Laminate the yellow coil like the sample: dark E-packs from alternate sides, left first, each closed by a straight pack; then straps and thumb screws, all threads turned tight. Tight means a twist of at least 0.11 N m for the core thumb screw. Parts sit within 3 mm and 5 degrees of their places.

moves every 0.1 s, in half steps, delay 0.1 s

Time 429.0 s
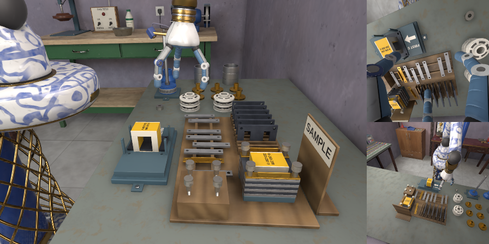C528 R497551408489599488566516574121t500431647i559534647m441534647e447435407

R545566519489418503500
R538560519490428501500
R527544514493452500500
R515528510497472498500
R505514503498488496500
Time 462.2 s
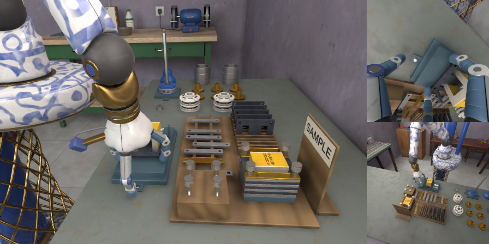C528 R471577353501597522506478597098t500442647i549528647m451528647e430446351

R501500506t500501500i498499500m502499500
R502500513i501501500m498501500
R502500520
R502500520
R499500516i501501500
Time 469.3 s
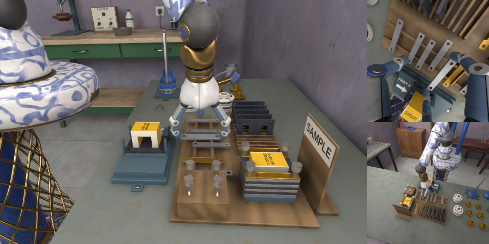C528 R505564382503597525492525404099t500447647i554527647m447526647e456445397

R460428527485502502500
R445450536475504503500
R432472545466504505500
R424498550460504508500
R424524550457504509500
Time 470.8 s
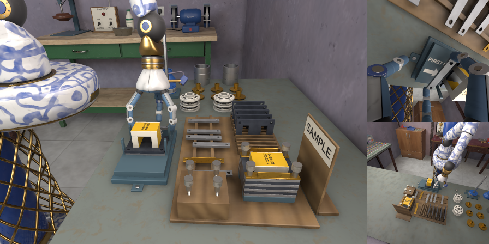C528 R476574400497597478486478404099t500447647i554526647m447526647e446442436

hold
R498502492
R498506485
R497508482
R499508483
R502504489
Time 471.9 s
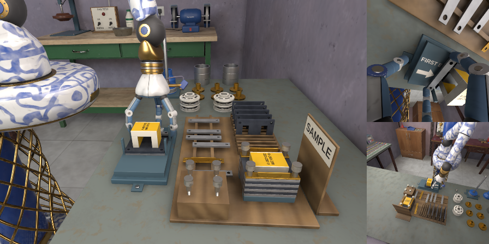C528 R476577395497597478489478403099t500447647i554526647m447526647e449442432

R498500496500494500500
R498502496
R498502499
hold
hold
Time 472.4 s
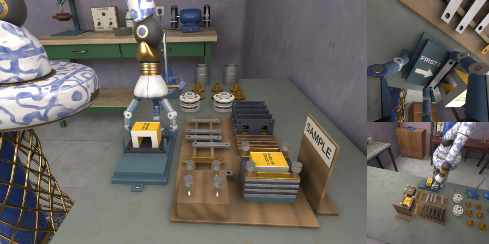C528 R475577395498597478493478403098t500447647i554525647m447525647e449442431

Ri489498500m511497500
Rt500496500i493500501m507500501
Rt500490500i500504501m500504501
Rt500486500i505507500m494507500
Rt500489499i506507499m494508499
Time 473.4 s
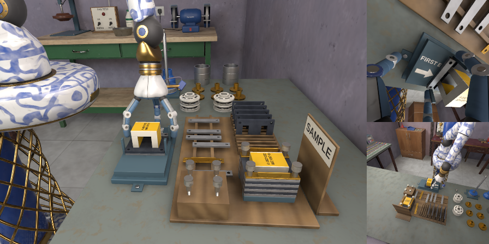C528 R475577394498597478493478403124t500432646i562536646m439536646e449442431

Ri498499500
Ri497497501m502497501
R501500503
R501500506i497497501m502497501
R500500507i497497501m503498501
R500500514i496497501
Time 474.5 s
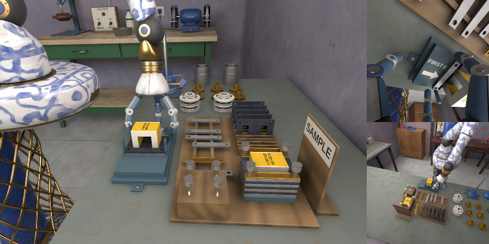C528 R476577399498597478492478403115t500440647i559534647m440534647e447443435

R500500493i499499500m501500500
R499500494t500498500i494496500m505497500
Ri496498500m508495500
Ri496498500
Rt500502500i496498500m503498500
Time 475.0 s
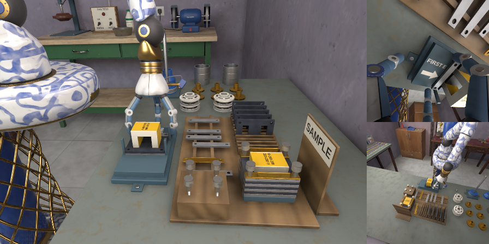C528 R475577398498597478493478403109t500439647i554531647m445532647e448443434

Ri496498500m503499500
Rt500502500i496498500
Rt500503500
Rt500499500m500499500
R501500498t500504500i494496500m506496500
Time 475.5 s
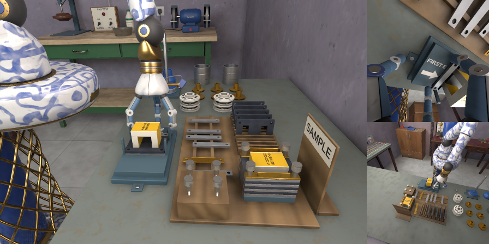C528 R475577398498597478492478403098t500442647i549528647m451529647e448443434

R500500493t500499500i499499500m500499500
R499502490t500505500i495497500m505497500
R498502487t500501500i502502500m498501500
R500500488
R501500491i503502500
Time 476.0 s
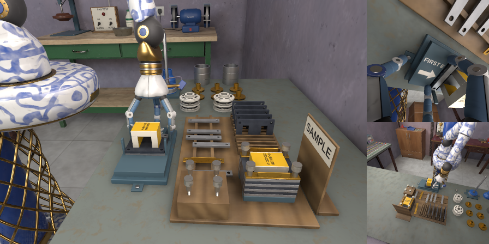C528 R475577396498597478493478403091t500445647i546526647m454526647e449443432

R500500496i503502500m497503500
R500500500m498503499
R500500504i503503500
R501500510m498503499
R502500513i501501500m499501500
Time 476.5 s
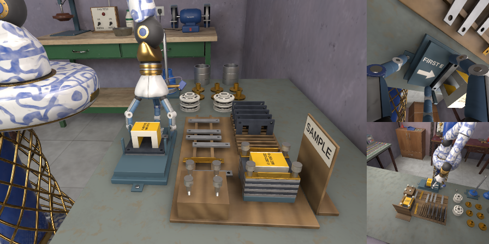C528 R475577396498597478492478403097t500444647i550529647m451529646e449443432

R499500509i499500500m500499500
Ri499499500
hold
hold
R512488500t500493500i505503500m495503500
R523476500501500498500t500488500i510506500m491506500
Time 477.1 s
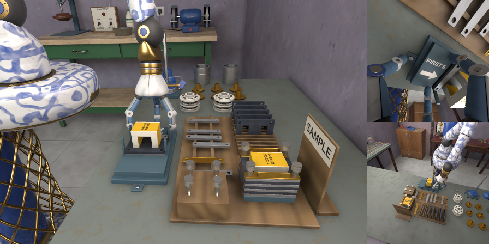C528 R475577398498597478492478403097t500444647i549528647m451528646e448442433

R538462500t500488500m490506500
R553446498
R563440497503500499500
R569442498506500499500
R577458498509500501500
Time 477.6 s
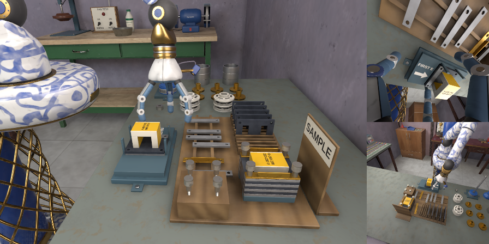C528 R487566397499598479492479403120t500432647i559534647m441534646e444439433

R584472498512500500500
R589484497515500498500
R595490495521500497500
R593494494521500497500
R593494494521500497500
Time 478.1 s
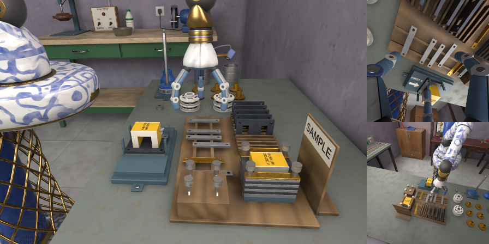C528 R513558397499600493492493401121t500431647i559534647m440534646e455446422

R594494497521500497500
R592494496521500497500
R586498495518500497500
R576502495517500496500
R554504496512500496500
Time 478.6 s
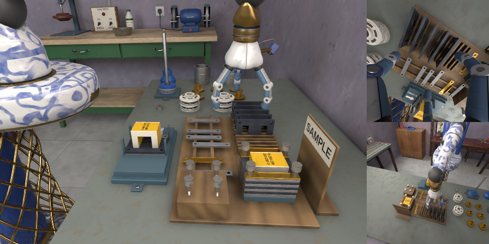C528 R538556396500599511492511401121t500431647i559534647m440534646e467462409

R531506500508500498500
R512504500
R503502499501500498500
R500500500
hold
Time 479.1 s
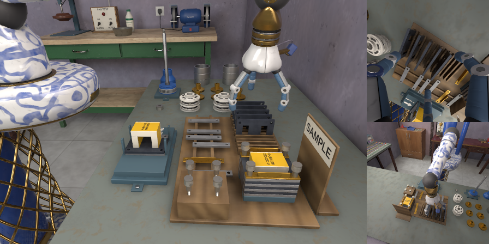C528 R544557396501599516492516402121t500431647i559534647m440534646e469467406

hold
hold
R501510498506500499500
R501522498513500498500
R502532497517500499500
R501538494517500499500
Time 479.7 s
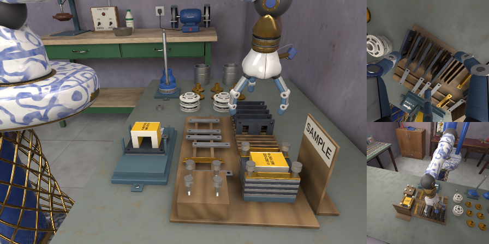C528 R544562396502597523493523403121t500431647i559534647m440534646e470470402

R499532497513500498500
R498522499t500505500i498499500m503498500
R499512497t500507500i493496500m508496500
Ri490494500m510494500
R499502497t500508500i496498500m505497500
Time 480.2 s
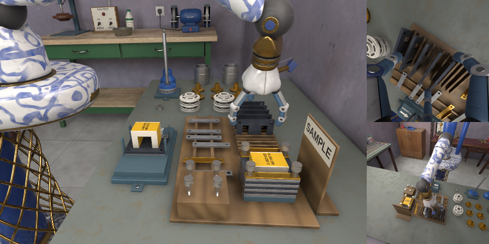C528 R544567395502596529493529405112t500436647i555532647m444532646e471473399

R499500497t500499500
R499500497t500500501i494498501m507497501
R499500497497500501500t500502501i489495501m512494501
R499502497t500506501i487493501m514493501
Rt500505500
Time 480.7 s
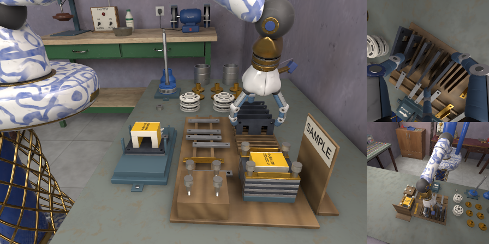C528 R544568394502596528493528404105t500440648i554529647m446528646e471474399

R501500498
hold
hold
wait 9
R500494500
R498488499
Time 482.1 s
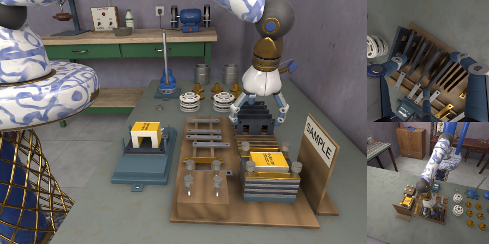C528 R544568394502596528493528404101t500444648i554526647m447526647e471474399

R494478499498500499500
R486466500496500500500
R470458503493502500500
R453458504490502501500e472430537
R430468506486502503500
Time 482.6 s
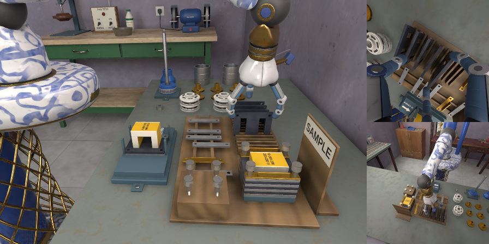C528 R539560394503597524492524403101t500444648i554526647m447526647e467461403

R415478508482504503500
R408488508481504504500
R401498507481504504500
R401504507481504504500
R400502509481502504500
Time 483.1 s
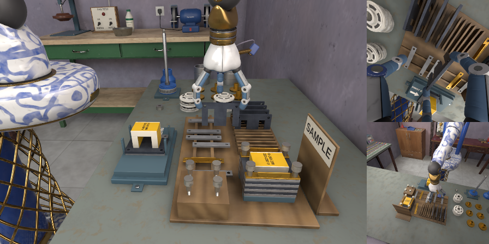C528 R518557396502599510489511401101t500444648i554526647m447526647e456445413

R401502507481502504500
R400504509481504504500
R401504507481504504500
R404506506481504504500
R420508504483504504500
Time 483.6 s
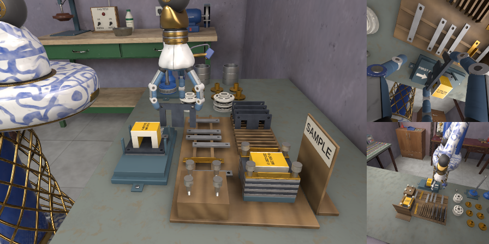C528 R488558398500600492485492401101t500444648i554526647m447525647e440432426

R439508504486502503500
R461508502491500504500
R478508501
hold
hold
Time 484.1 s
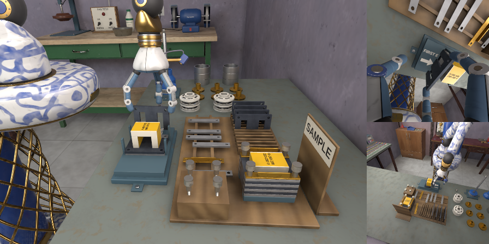C528 R476560398498599484484484403100t500444648i554526647m447525647e436431430

hold
hold
hold
hold
hold
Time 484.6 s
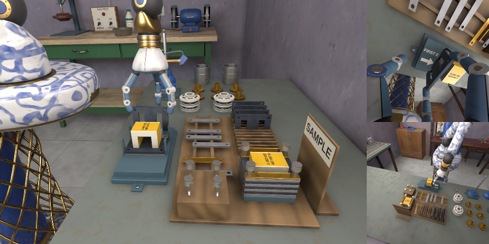C528 R476561398498599484484484403100t500444648i554526647m447525647e436431430

hold
hold
hold
hold
hold
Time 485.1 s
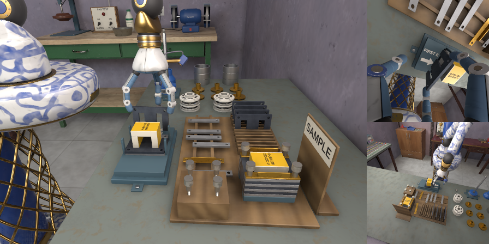C528 R476561398498599484484484403100t500444648i554526647m447525647e436431430

hold
hold
hold
hold
hold
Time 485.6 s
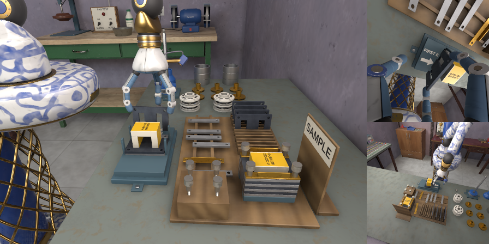C528 R476561398498599484484484403100t500444648i554526647m447525647e436431430

hold
hold
hold
hold
hold
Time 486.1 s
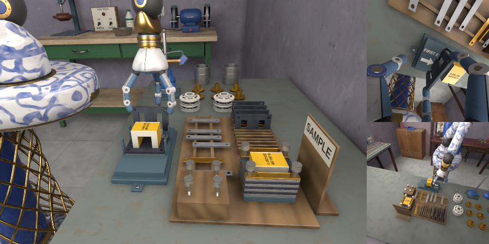C528 R476561398498599484484484403100t500444648i554526647m447525647e436431430

hold
hold
hold
hold
hold
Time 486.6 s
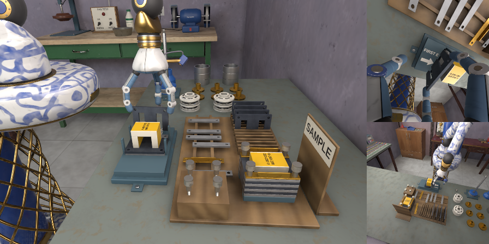C528 R476561398498599484484484403100t500444648i554526647m447525647e436431430

hold
hold
hold
hold
R497500493
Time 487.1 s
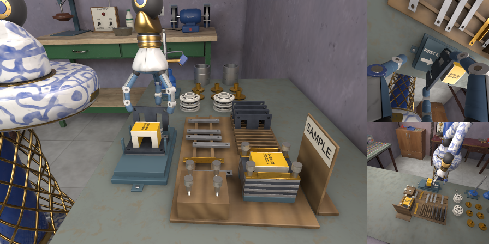C528 R476561398498599484484484403100t500444648i554526647m447525647e436431430

R497502486
R498502485
R498500485
R502500489
R504498493
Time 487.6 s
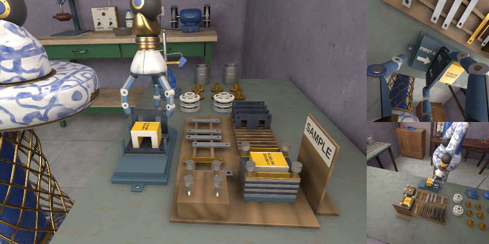C528 R475561395498599484484484403100t500444648i554526647m447525647e438432428

R500498493499494502500
R496500488497490501500
R494500487498490499500
R496502488500490500500
R498504492
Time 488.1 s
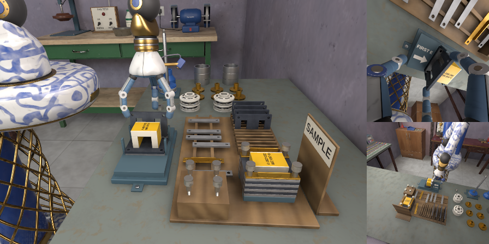C528 R475562392499599483491483402100t500444648i554526647m447525647e438431426

R498506499
R499504509
R500502514m512498500
R499502516i487498500
R499502516
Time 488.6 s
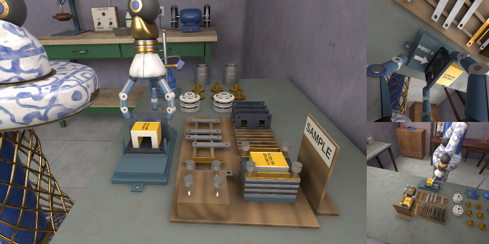C528 R475563394499598483492483402100t500444648i554526647m447525647e439432426

R501502510
hold
hold
hold
hold
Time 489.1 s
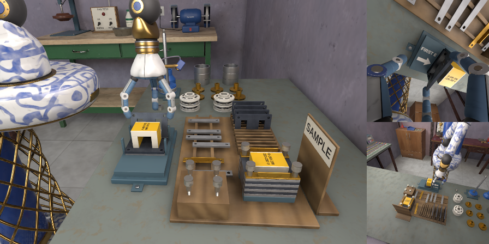C528 R475563395499599483492483402100t500444648i554526647m447525647e439432428

R500504507
R501510517
R501522529
R502534534
R503540530
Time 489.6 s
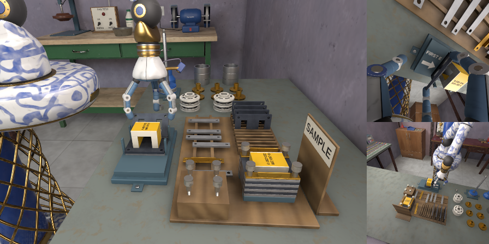C528 R475568401499598483492483402100t500444648i554526647m447525647e441436432

R500538519
R500530507
R500522500
R500510493
R500502488
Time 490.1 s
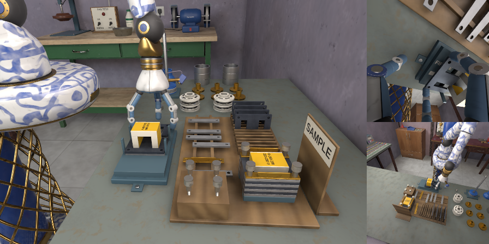C528 R476576403499598483492483402100t500444648i554526647m447525647e446440432

R498498487
R499498490
hold
hold
hold
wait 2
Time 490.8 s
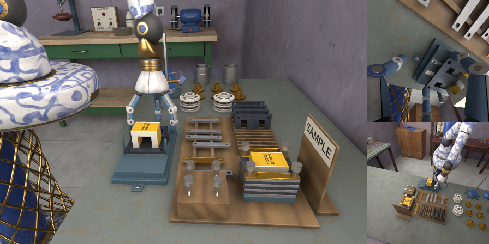C528 R475576401499599483492483402100t500444648i554526647m447525647e447440431

R499498494
R497498489497500501500
R499500483490500501500
R498502480486500500500
R497502482487500502500
R500500486493500500500
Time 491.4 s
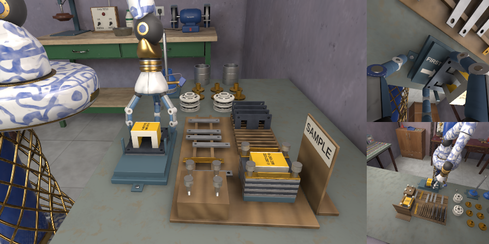C528 R475576398498597477493477403100t500444648i554525647m447525647e447442434

hold
R499500497
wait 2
Ri489497500m511497500
Rt500497500i493500501m507500501
Rt500492500i500504501m499504501
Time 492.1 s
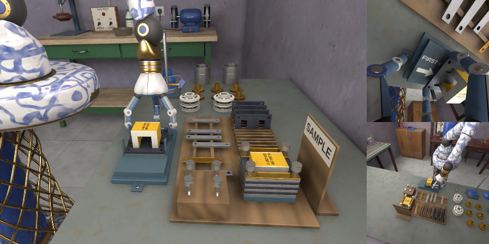C528 R475576395498597474493474404101t500443648i554525647m447525647e447443436

Rt500489499i505507500m494507500
Rt500491499i505507499m494508499
Ri504507499m495507499
Rm498504500
Ri501505499m500501500
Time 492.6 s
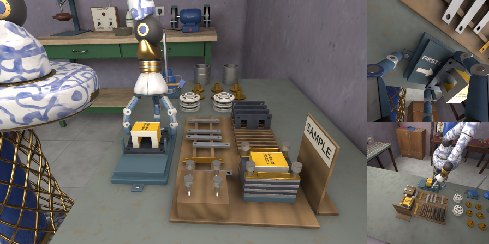C528 R475576396498597474493474404119t500432647i559532647m441533647e447443436

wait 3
Ri498502500
hold
R499498502i497501501
R500498504
R500500507i497500501
R500500512i496499501
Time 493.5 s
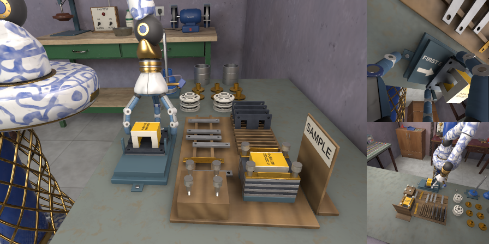C528 R475576396498597474493474404122t500432647i561536646m441534647e447443437

R500500519i497498501
R501500524t500502500i498497500m502499500
R503500521t500508500i495495500m507496500
R502500513t500511500i491493500m510494500
Rt500500501i499499500m502499500
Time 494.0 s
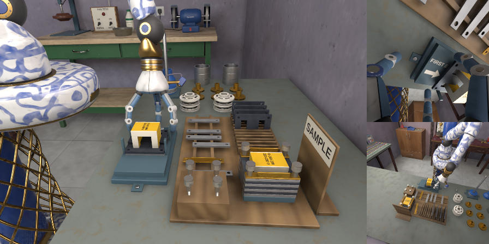C528 R476576401498596474493474404111t500437647i555532647m445532647e445444441

R499500497t500502501i495497501m506497501
R500500493t500498500i498499500m503499500
Rt500502499
R499498497t500503499i498499499
Ri501500500
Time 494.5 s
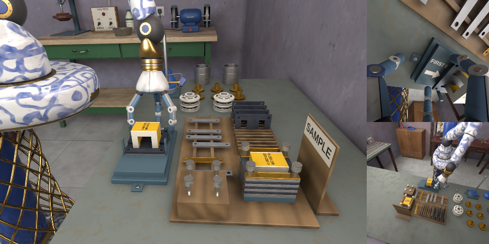C528 R475576401498597474492474404101t500439647i550529647m451528647e445444440

R499500497t500504500i496497500m505497500
R499500494t500501500i499499500m500499500
R498500487t500502500i497499500m502498500
R500500481i501501500m498501500
R500500481
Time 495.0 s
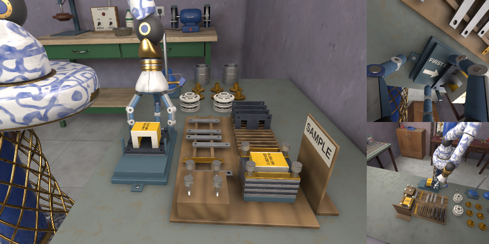C528 R475576399498597474493474404094t500443647i548527647m453526647e446443438

R499500483
R498500487
hold
R500500500
R500500504m499501500
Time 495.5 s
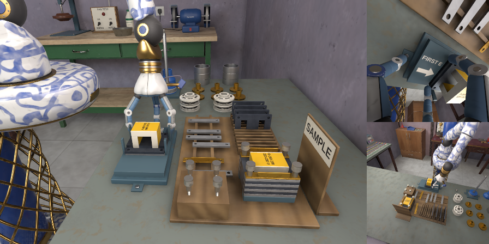C528 R475576396498597474493474404095t500444646i548527647m452527647e447443436

R501500510
R502500513
R502500508
hold
hold
